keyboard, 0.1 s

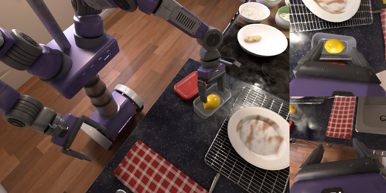R -216 544 136, 65 73 -21, -33 1 -95, 94. L 222 595 334, 18 86 -48, -83 -13 -55, 89. Camera 685, -8 87 49, 100 9 0

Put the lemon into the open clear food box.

L> a2 r17 w7 z4
